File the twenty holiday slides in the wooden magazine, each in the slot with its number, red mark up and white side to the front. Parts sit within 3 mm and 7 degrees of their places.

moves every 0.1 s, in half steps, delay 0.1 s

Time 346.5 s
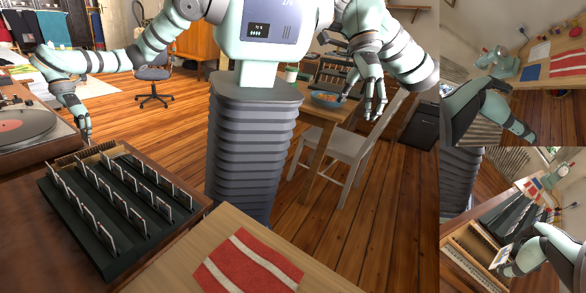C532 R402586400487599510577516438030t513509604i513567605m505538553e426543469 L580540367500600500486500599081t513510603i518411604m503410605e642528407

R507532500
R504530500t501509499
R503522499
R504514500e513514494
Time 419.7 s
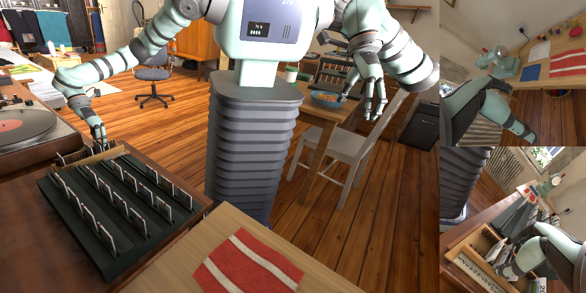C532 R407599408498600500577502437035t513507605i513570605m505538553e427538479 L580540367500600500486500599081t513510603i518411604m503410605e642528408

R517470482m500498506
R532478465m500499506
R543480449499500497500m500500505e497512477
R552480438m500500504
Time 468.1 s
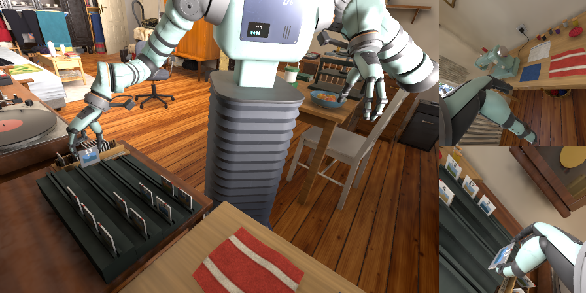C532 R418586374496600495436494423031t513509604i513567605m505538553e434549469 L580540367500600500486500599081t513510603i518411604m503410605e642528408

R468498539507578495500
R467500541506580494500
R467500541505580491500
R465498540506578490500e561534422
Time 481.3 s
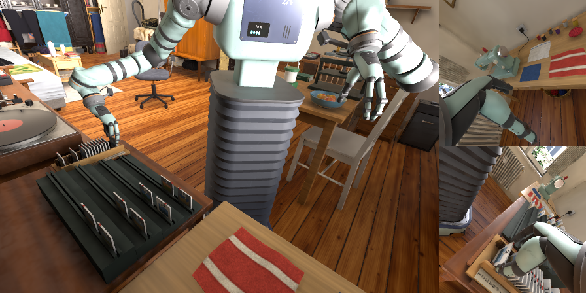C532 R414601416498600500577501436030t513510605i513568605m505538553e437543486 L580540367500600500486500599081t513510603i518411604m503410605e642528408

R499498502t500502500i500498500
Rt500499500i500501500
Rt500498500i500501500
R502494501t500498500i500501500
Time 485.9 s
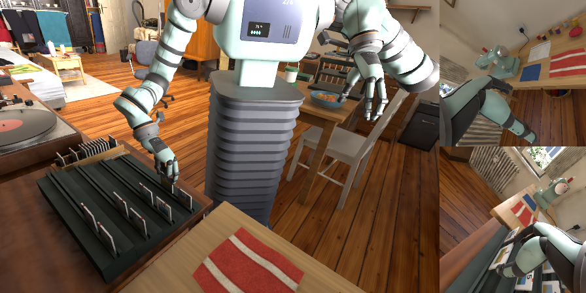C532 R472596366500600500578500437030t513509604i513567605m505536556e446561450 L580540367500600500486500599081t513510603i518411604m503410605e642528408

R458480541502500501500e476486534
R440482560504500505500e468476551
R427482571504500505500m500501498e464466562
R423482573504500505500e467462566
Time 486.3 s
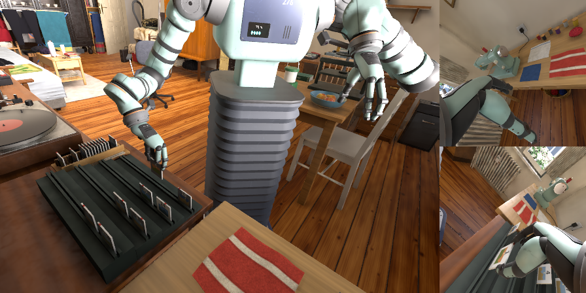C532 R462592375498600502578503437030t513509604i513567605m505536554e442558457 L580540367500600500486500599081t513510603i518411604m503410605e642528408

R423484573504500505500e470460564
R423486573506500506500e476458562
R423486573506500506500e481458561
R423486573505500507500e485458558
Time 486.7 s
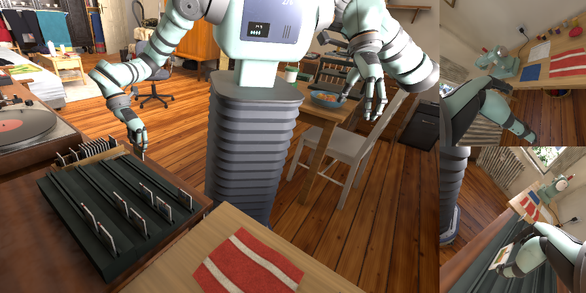C532 R442589394494600505577508437031t513509604i513567605m505537553e434547475 L580540367500600500486500599081t513510603i518411604m503410605e642528408

R425486574503500506500e490458554
R426486573504500505500e494460550
R428488569506500506500e495464541
R440492560504500505500
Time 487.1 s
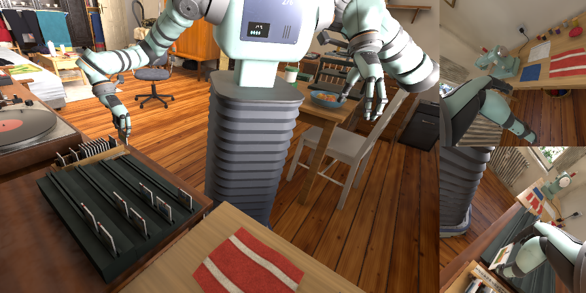C532 R427587408490599508577512437031t513509604i513567605m505537553e433540484 L580540367500600500486500599081t513510603i518411604m503410605e642528408

R452492547502500504500
R468494532502500504500
R482496520
R493496508
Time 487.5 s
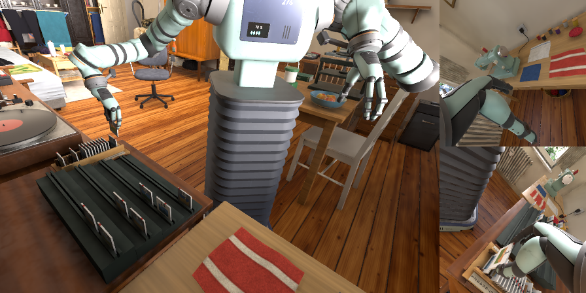C532 R417586417488599509577515437031t513509604i513567605m505537553e433534490 L580540367500600500486500599081t513510603i518411604m503410605e642528408

hold
hold
R502496501
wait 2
R502516501
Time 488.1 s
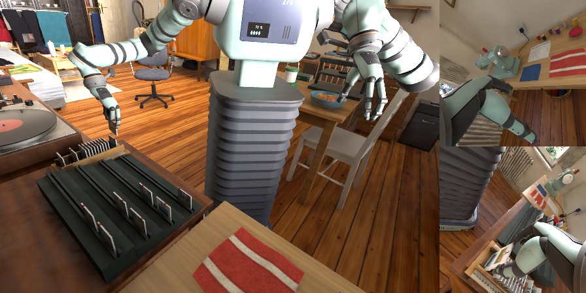C532 R417586417487599510576516437031t513509604i513567605m505537553e432534491 L580540367500600500486500599081t513510603i518411604m503410605e642528408

R502534501502502501500
R503532499
R504524500
R503516499
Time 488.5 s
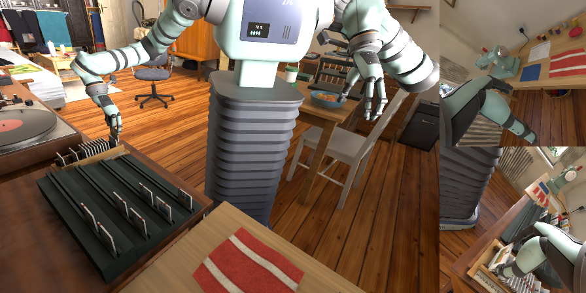C532 R417593417487599511576517437031t513509604i513567605m505537553e435538489 L580540367500600500486500599081t513510603i518411604m503410605e642528408

R503508499
R504504500
R504502500497500501500e511510497
R503502499497500498500
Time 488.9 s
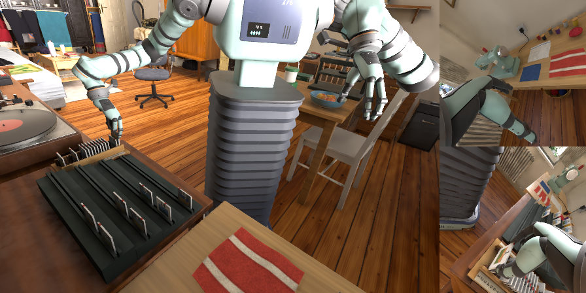C532 R417595417487599510576516437031t513509604i513567605m505537553e435539489 L580540367500600500486500599081t513510603i518411604m503410605e642528408

R502502501494500494500
R498502503492500491500
R494504506491500488500
R494508506490500490500
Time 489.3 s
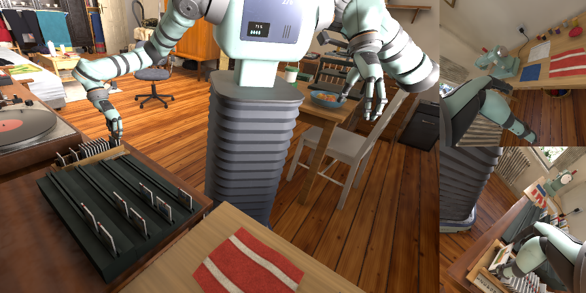C532 R417596417493600505577509436031t513508604i513566605m505537553e437540488 L580540367500600500486500599081t513510603i518411604m503410605e642528408

R495512504493500492500
R497516505496500495500
R498516503497500498500
R501510503498500499500
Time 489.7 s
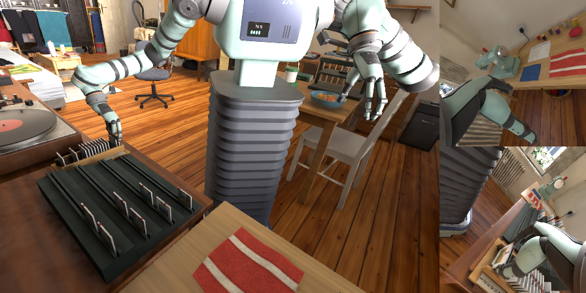C532 R416600418499600500577501436031t513508604i513566605m505537553e438542488 L580540367500600500486500599081t513510603i518411604m503410605e642528408

hold
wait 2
Rt500504500i500496500
R499498502t501500500i500499500
R499496502t500499500i500501500
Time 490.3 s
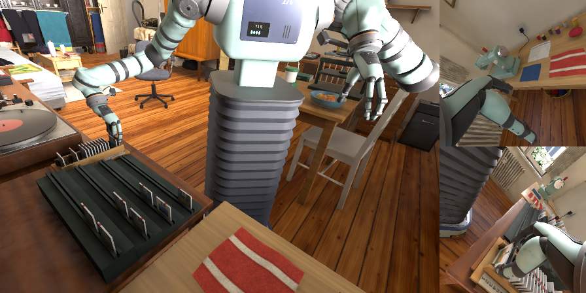C532 R416601418499600500577501436031t513508604i513567605m505537553e439543487 L580540367500600500486500599081t513510603i518411604m503410605e642528408

R502494501t500498500i500501500
R502488501t500498500i500502500
R502482501t500497500i500503500
R502474501t500495500i500506500m500499503
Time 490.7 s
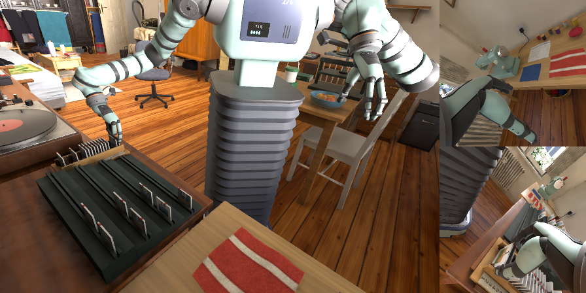C532 R416600418499600500577501436034t513506604i512569605m505537553e438542488 L580540367500600500486500599081t513510603i518411604m503410605e642528408

R504470498t500497500m500500505
R516474479t500499500m500500505
R531482458m500500505e496512484
R545486438m500500505e495520469
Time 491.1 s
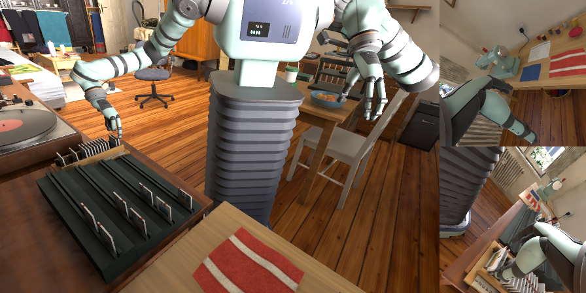C532 R417595416499600500577501436040t513503604i512574605m505537557e437540488 L580540367500600500486500599081t513510603i518411604m503410605e642528408

R554484427e491520460
R557484422e489520455
R557488422m500500501e489524447
R557488422499500497500e492524442
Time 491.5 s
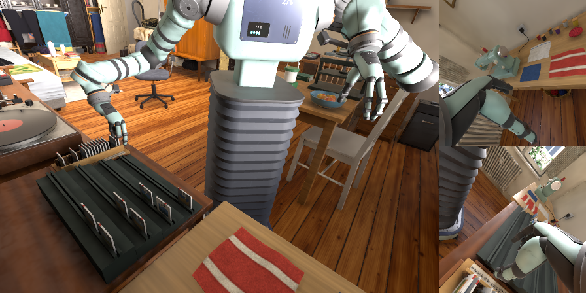C532 R428593401499600500577501436039t513503604i512574605m505537562e435545480 L580540367500600500486500599081t513510603i518411604m503410605e642528408

R557490422e495524437
R557492422e498524435
R558494423e502526432
R557496422e507524428
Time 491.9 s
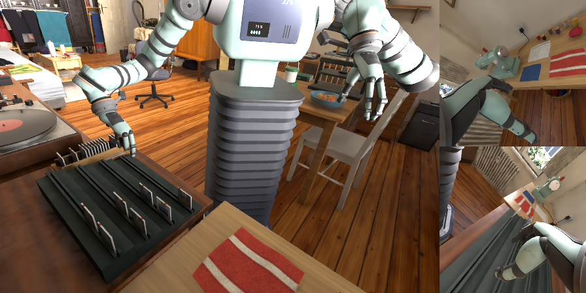C532 R442591381500600501577501436039t513503604i512574605m505537562e434551462 L580540367500600500486500599081t513510603i518411604m503410605e642528408

R556498423498498499500e511522425
R556500426e515522426
R553500429e520520429
R545500438
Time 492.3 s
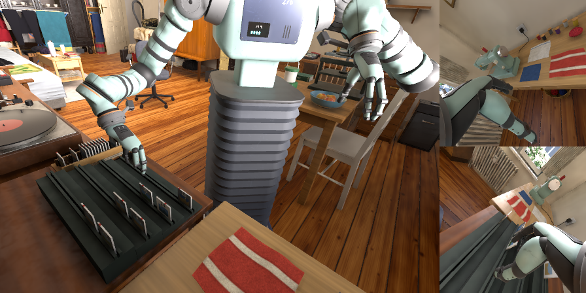C532 R453592365500600501578500437039t513503604i512574605m505537562e436555449 L580540367500600500486500599081t513510603i518411604m503410605e642528408

R537500452
R527500469
R514500483
R506498494
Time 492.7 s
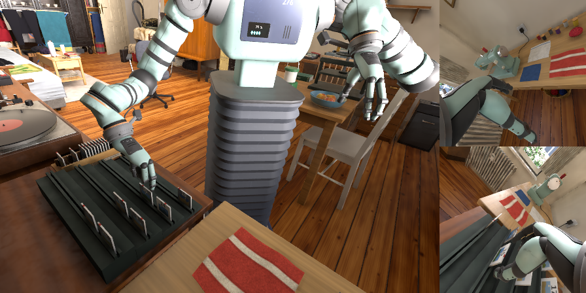C532 R462593354500600501578500437039t513503604i512574605m505537562e440557438 L580540367500600500486500599081t513510603i518411604m503410605e642528408

hold
hold
hold
hold
R502510501t500505500i500494500
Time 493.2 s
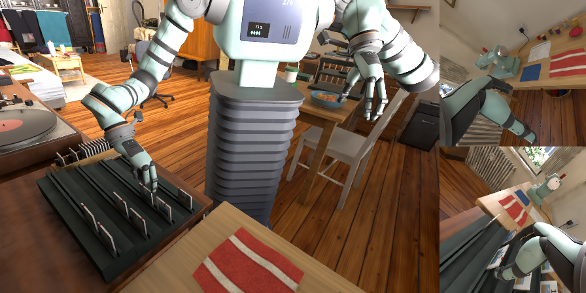C532 R462593353500600500578500437039t513503604i512574605m505537562e440557437 L580540367500600500486500599081t513510603i518411604m503410605e642528408

R502520501
R502518501t500505500
R502512501t500504500i500495500
R502506501t500504500
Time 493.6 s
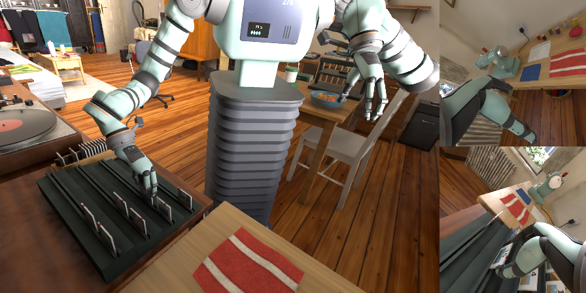C532 R462597353500600500578500437032t513508604i512569605m505537562e441558437 L580540367500600500486500599081t513510603i518411604m503410605e642528408

R501500503t500502500
R501498503t500506500i501494500m500500498
Rt500508500i501492500m500500497
Rt501509499i501491499
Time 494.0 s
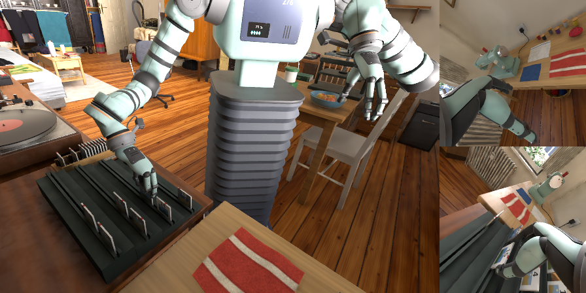C532 R463598353500600500578500437031t513509604i513567605m505537561e442558437 L580540367500600500486500599081t513510603i518411604m503410605e642528408

R501496503t501509499i501491499m500500497
R501490503m500500497
R501482503
R502470501t500509500m500500497e494496494
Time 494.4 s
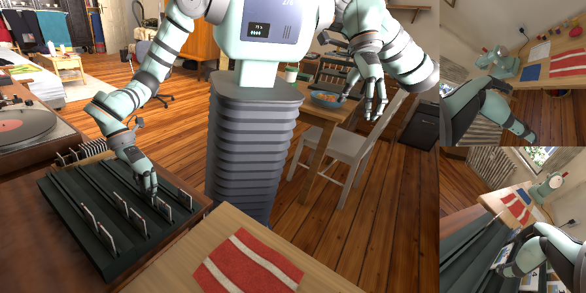C532 R463597353500600500577500437030t513509604i513567605m505537558e442558437 L580540367500600500486500599081t513510603i518411604m503410605e642528408

R496462502e490494497
R477470517502500501500
R451482534502500504500m500500498
R429486547502500504500
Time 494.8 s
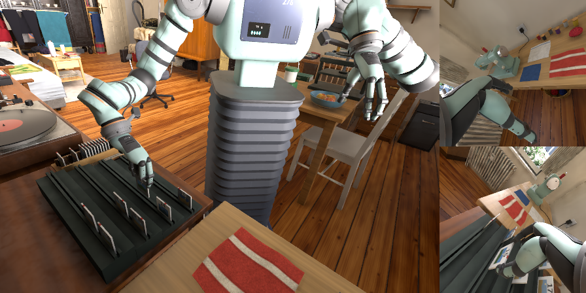C532 R459591355499600501577501437030t513509605i513567605m505537555e439557438 L580540367500600500486500599081t513510603i518411604m503410605e642528408

R414488554504500505500e462474545
R409488558504500505500t501509499m500501498e467472546
R409488558504500505500e468470544
R409488558506500506500e470468540
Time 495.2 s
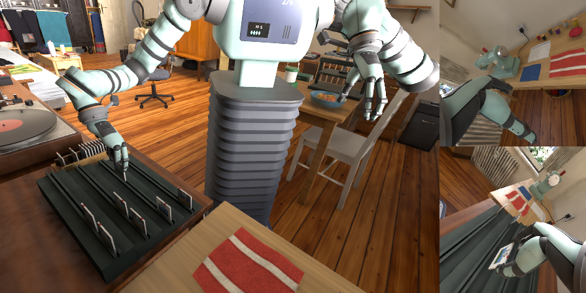C532 R439589367496600503577505437030t513509605i513567605m505537553e431551448 L580540367500600500486500599081t513510603i518411604m503410605e642528408

R412488558505500507500
R412490558503500506500
R412492558504500505500
R412492558506500506500
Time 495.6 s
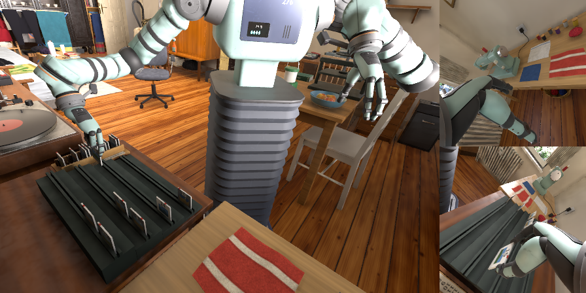C532 R419587379492600506577510437031t513509604i513567605m505538552e424544457 L580540367500600500486500599081t513510603i518411604m503410605e642528408

R415492555505500507500e485478519
R429492547
R446494538502500504500
R463494525502500504500
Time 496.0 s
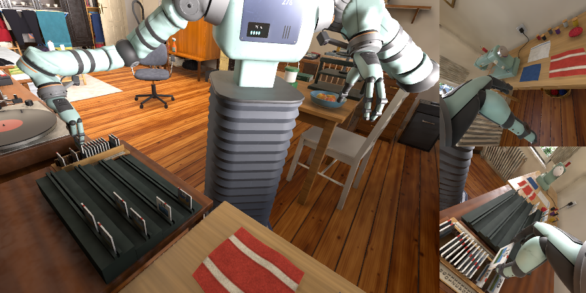C532 R401586390489599509577514437031t513509604i513567605m505538552e421539462 L579540367500600500486500599081t513510603i518411604m503410605e642528408

R479496516502500504500
R492496509
hold
hold
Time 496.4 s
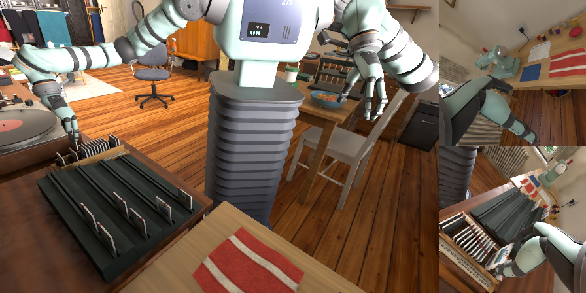C532 R397586393487599510577516438031t513509604i513567605m505538552e420537463 L580540367500600500486500599081t513510603i518411604m503410605e642528408

R502498501
hold
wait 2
R502516501
R503532499
